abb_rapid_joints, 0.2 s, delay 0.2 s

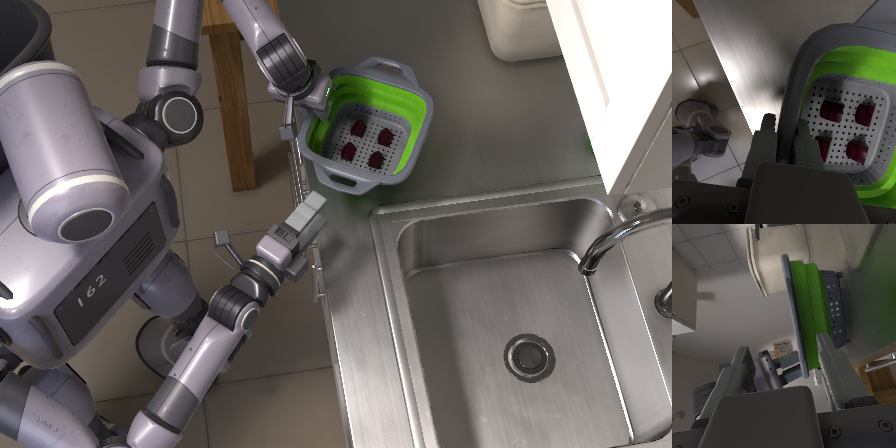R joints 67 -3 -76 96 -125 16 -78, 330 272 1008, 1 100 0, 0 0 -100, 60. L joints 52 129 -30 142 -72 90 -49, 205 444 977, 9 30 -95, 95 25 18, 17. Torso joints 269. Camera 786 -345 2480, -25 37 -89, 81 58 1
T_ROB_R: MoveAbsJ [66.7,-3.2,-76.4,95.8,-124.9,16.3,-78.3], vmax, fine, tool0;
T_ROB_R: g_MoveTo 60.0;
T_ROB_L: MoveAbsJ [52.3,129.4,-30.1,142.5,-72.0,90.3,-48.6], vmax, fine, tool0;
T_ROB_L: g_MoveTo 17.2;
Set_torso [269.1];

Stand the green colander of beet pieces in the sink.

T_ROB_R: MoveAbsJ [68.0,-7.0,-79.0,90.1,-122.9,13.0,-79.9], vmax, fine, tool0;
T_ROB_L: MoveAbsJ [52.3,129.4,-30.3,142.6,-72.1,90.2,-48.4], vmax, fine, tool0;
T_ROB_L: g_MoveTo 0.0;
